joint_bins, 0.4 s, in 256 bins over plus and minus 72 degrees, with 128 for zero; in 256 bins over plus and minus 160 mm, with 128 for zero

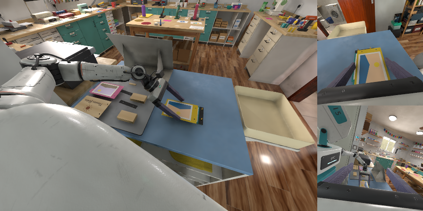R joints 57 52 -6 89 -41 90 -48, 425 -227 450, 2 100 -7, 99 0 16, 128. L joints 69 66 -86 107 -61 39 -56, 473 142 56, 22 -75 -62, -96 -28 0, 115. Torso joints 367. Base. Head 34 50. Camera 134 43 472, 54 36 -76, 55 -83 0

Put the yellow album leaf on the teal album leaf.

128 128 128 128 128 128 128 255 129 114 128 115 126 128 132 213 128 128 128 128 128 128
